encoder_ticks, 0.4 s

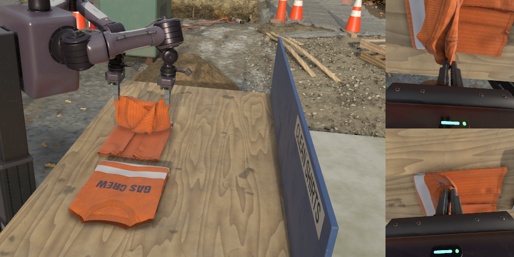R joints 100 20 -112 81 -73 12 19, 539 -97 183, 0 0 -100, -75 -67 0, 4. L joints 104 25 -113 115 -70 5 130, 391 71 182, 0 0 -100, -74 -67 0, 4. Torso joints 820. Base. Camera -533 -1421 867, 62 66 -43, 75 -66 5
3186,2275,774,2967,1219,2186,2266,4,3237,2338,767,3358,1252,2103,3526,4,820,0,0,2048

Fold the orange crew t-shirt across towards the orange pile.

3186,2274,774,2967,1219,2186,2266,0,3236,2337,767,3358,1252,2103,3526,6,820,0,0,2048
